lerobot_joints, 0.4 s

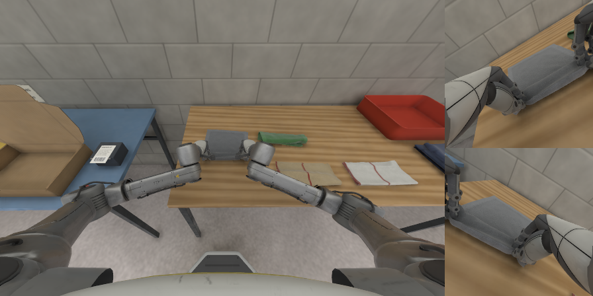R joints 29 34 -54 113 6 -73 71, 612 -101 35, 12 14 -98, 99 1 12, 0, tips 17 43 134, 24 58 135, 6 60 135, -11 51 130. L joints 34 36 -62 112 6 -72 79, 609 80 33, 12 -14 -98, -99 2 -13, 0, tips 17 -43 135, 26 -56 136, 6 -58 134, -11 -52 132. Torso joints 748. Base. Head 0 49. Camera 134 0 644, 66 0 -75, 0 -100 0
{"right_j1.pos": 29.3, "right_j2.pos": 34.4, "right_j3.pos": -54.4, "right_j4.pos": 112.5, "right_j5.pos": 5.8, "right_j6.pos": -72.5, "right_j7.pos": 71.4, "right_grip.pos": 0, "right_thumb_x.pos": 17.3, "right_thumb_y.pos": 42.9, "right_thumb_z.pos": 133.9, "right_index_x.pos": 24.2, "right_index_y.pos": 57.5, "right_index_z.pos": 135.4, "right_middle_x.pos": 6.1, "right_middle_y.pos": 59.8, "right_middle_z.pos": 134.8, "right_ring_x.pos": -11.3, "right_ring_y.pos": 51.1, "right_ring_z.pos": 129.9, "left_j1.pos": 34.3, "left_j2.pos": 35.8, "left_j3.pos": -61.9, "left_j4.pos": 112.1, "left_j5.pos": 5.7, "left_j6.pos": -72.5, "left_j7.pos": 78.8, "left_grip.pos": 0, "left_thumb_x.pos": 17.3, "left_thumb_y.pos": -43.3, "left_thumb_z.pos": 134.6, "left_index_x.pos": 25.6, "left_index_y.pos": -56.0, "left_index_z.pos": 136.3, "left_middle_x.pos": 5.7, "left_middle_y.pos": -58.0, "left_middle_z.pos": 134.0, "left_ring_x.pos": -11.4, "left_ring_y.pos": -52.1, "left_ring_z.pos": 131.8, "t1.pos": 748.0, "forward.pos": 0.0, "left.pos": 0.0, "turn_left.pos": 0.0, "pan.pos": 0.1, "tilt.pos": 48.6}

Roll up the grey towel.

{"right_j1.pos": 35.7, "right_j2.pos": 35.4, "right_j3.pos": -51.5, "right_j4.pos": 113.0, "right_j5.pos": 27.0, "right_j6.pos": -81.9, "right_j7.pos": 66.9, "right_grip.pos": 0, "right_thumb_x.pos": 21.3, "right_thumb_y.pos": 76.9, "right_thumb_z.pos": 116.9, "right_index_x.pos": 20.6, "right_index_y.pos": 37.1, "right_index_z.pos": 125.7, "right_middle_x.pos": 5.8, "right_middle_y.pos": 51.0, "right_middle_z.pos": 130.4, "right_ring_x.pos": -11.3, "right_ring_y.pos": 49.6, "right_ring_z.pos": 129.1, "left_j1.pos": 41.1, "left_j2.pos": 37.2, "left_j3.pos": -59.3, "left_j4.pos": 112.7, "left_j5.pos": 28.4, "left_j6.pos": -79.2, "left_j7.pos": 74.0, "left_grip.pos": 0, "left_thumb_x.pos": 21.8, "left_thumb_y.pos": -78.9, "left_thumb_z.pos": 116.5, "left_index_x.pos": 19.6, "left_index_y.pos": -33.0, "left_index_z.pos": 125.2, "left_middle_x.pos": 5.6, "left_middle_y.pos": -51.4, "left_middle_z.pos": 131.0, "left_ring_x.pos": -11.4, "left_ring_y.pos": -52.1, "left_ring_z.pos": 131.6, "t1.pos": 747.3, "forward.pos": 0.0, "left.pos": 0.0, "turn_left.pos": 0.0, "pan.pos": 0.0, "tilt.pos": 48.6}
